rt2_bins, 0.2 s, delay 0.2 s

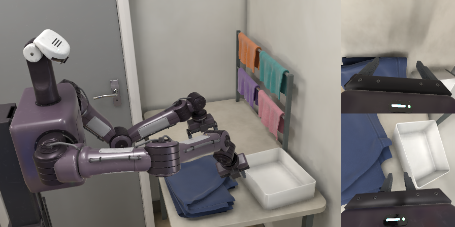R 685 -4 131, 38 36 -86, 93 -14 35, 31. L 627 296 117, 15 0 -99, 99 7 15, 105. Base. Camera 279 -1178 1081, 12 87 -47, 98 -17 -7

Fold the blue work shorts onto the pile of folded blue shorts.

0 128 128 128 128 128 128 183 119 128 112 128 134 130 12 128 128 128
